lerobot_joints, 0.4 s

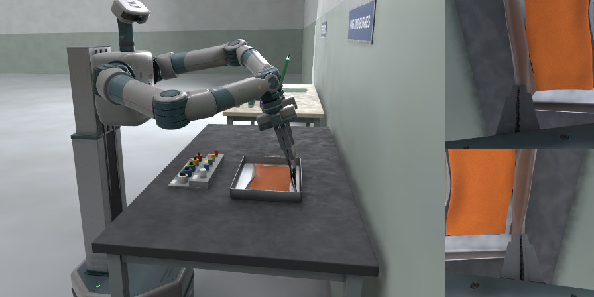R joints 80 44 -74 91 69 -86 -45, 744 -302 133, 33 -1 -94, 94 0 33, 2. L joints 103 -3 -112 67 92 -67 -18, 745 -102 133, 33 0 -94, -94 0 -33, 2. Torso joints 663. Base. Camera 749 -1608 534, -17 95 -28, 98 17 -1
{"right_j1.pos": 80.3, "right_j2.pos": 44.0, "right_j3.pos": -74.1, "right_j4.pos": 91.3, "right_j5.pos": 68.9, "right_j6.pos": -85.7, "right_j7.pos": -44.8, "right_grip.pos": 2, "left_j1.pos": 102.7, "left_j2.pos": -3.3, "left_j3.pos": -112.3, "left_j4.pos": 67.5, "left_j5.pos": 91.9, "left_j6.pos": -67.1, "left_j7.pos": -18.1, "left_grip.pos": 2, "t1.pos": 663.3, "forward.pos": 0.0, "left.pos": 0.0, "turn_left.pos": 0.0}

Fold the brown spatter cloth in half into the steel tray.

{"right_j1.pos": 74.4, "right_j2.pos": 50.4, "right_j3.pos": -74.8, "right_j4.pos": 105.8, "right_j5.pos": 60.4, "right_j6.pos": -80.8, "right_j7.pos": -35.7, "right_grip.pos": 0, "left_j1.pos": 104.0, "left_j2.pos": -1.8, "left_j3.pos": -117.4, "left_j4.pos": 83.9, "left_j5.pos": 80.0, "left_j6.pos": -62.0, "left_j7.pos": 1.2, "left_grip.pos": 1, "t1.pos": 662.5, "forward.pos": 0.0, "left.pos": 0.0, "turn_left.pos": 0.0}
